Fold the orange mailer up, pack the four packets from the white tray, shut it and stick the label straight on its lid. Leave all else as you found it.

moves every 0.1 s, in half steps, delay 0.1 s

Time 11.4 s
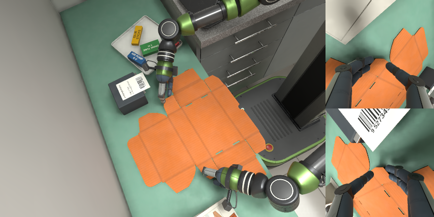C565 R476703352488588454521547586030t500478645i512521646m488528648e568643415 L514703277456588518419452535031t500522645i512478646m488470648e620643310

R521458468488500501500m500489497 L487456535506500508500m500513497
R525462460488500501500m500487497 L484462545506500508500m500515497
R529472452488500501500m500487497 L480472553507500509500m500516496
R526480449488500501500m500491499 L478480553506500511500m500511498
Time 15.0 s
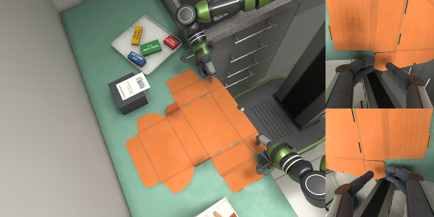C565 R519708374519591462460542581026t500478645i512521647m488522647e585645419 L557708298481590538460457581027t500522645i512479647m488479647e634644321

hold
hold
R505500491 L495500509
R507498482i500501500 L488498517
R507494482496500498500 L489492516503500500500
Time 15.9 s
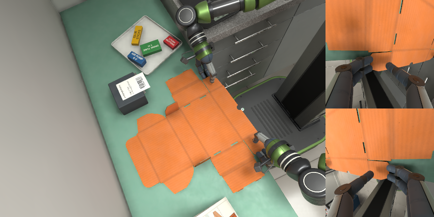C565 R520706371520589460461545580029t500478645i512524647m488524647e585645419 L555706300480589540460455580029t500522645i512476648m488476647e635644322

R509462488490500497500m500496499 L495462514509500505500i500503499
R513458480489500496500i500495499m500495499 L493458520509500505500i500504499m500505499
R516456475489500496500i500494499m500493499 L488458527509500505500i500506498m500506498
R520460464491500495500i500493498m500492498 L485460537509500505500i500507498m500508498
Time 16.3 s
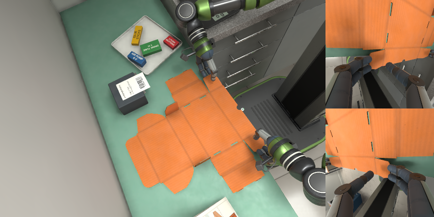C565 R521700370522587456461549578031t500478645i512526647m488526647e586645419 L555700302478587544461451578031t500522645i512474648m488474648e635644322

R524468456491500495500i500492498m500491498 L481468545511500504500i500508498m500508498
R528478451491498495500i500493499 L476478551i500507499m500507499
R530488447i500496500m500496500 L474488555507500502500i500504500m500504500
R530500447i500500501m500500501 L474500555i500500501
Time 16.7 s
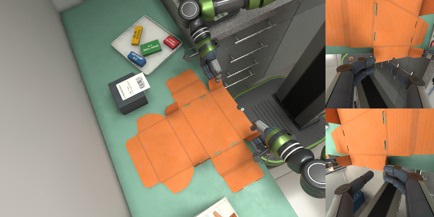C565 R524694363524585453462553576021t500478645i512516644m488516644e588644420 L551694308476585547462447576021t500522645i512484644m488484644e637644323

R528512448i500503502m500503502 L476512554504500502500i500497502m500497502
R526524452i500506503m500505503 L478526550i500494502m500495502
R524534456i500508503m500507503 L481536547i500492503m500492503
R522542460i500511504m500510504 L483544543i500489504m500489504
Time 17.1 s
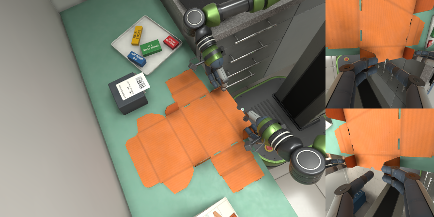C565 R528696355524584452462554575019t500478645i512514645m488514645e589644420 L547696317476584548462446575018t500522645i512487644m488487644e638644323

R521540461i500505501m500507502 L482540539i500494502m500491503
R518538468m500506501 L486538534i500498500
R516538475 L488538527
R511530484 L493530518m500498500
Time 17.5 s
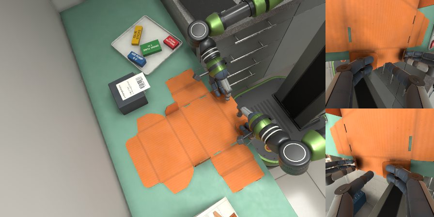C565 R531703348525584452462554575027t500478645i512522647m488523648e589645420 L544703323476584549462446575028t500522645i512478647m488476648e638644322

R505514491m500501499 L497514510i500501500
R500464497m500500499 L498464501m500500499
R494418502m500500499 L498420494
R485402509m500499500 L498402484
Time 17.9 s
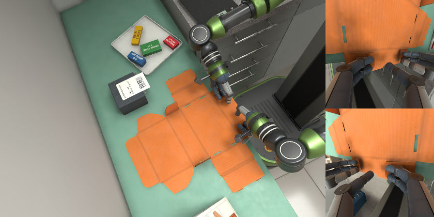C565 R532703347525584452462554575028t500478645i512522647m488524647e588645420 L543703324476584549462446575028t500522645i512479647m488477647e638644322

R475418520m500498500 L501418469m500501500
R457454536503500500500 L503452445496500498500m500502500
R436482552505500504500 L502482418493500498500
R416504568508500504500m500499500 L502504392492500496500
